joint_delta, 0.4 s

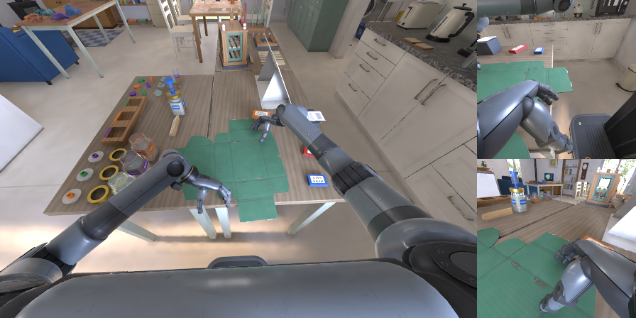R joints 45 28 -31 60 72 -53 6, 708 -124 852, -19 47 -86, 95 29 -5, 83, tips 17 -3 124, 28 96 125, 6 97 125, -17 96 121. L joints 11 46 -34 124 81 -80 -10, 336 78 856, -53 -5 -85, -28 95 12, 83, tips 17 3 124, 28 -96 125, 6 -97 124, -17 -96 122. Torso joints 683. Base. Head -2 53. Camera 123 -3 1429, 59 -2 -80, -4 -100 0

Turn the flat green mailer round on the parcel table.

R502502502494507488496499t500500501i500500500m500500500r500498501 L499502500497499499501500t500500500i500500500m500500500r500499500
